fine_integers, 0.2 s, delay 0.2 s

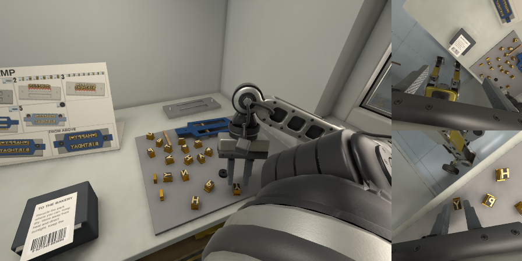R 172 -373 916, -14 21 -97, 84 55 0, 28. L 402 -42 1276, 0 0 -100, 0 -100 0, 110. Base. Head -55 35. Camera 91 -72 1277, 47 -67 -58, -82 -58 0
17238,-37328,91611,-13847,-25576,-1810,2832,40157,-4168,127573,31409,1,-1,11000,0,0,0,-9533,6149

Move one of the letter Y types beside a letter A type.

17179,-37367,91022,-13846,-25518,-1877,2832,40190,-4171,127575,31409,2,6,11000,-13,13,1,-9530,6149
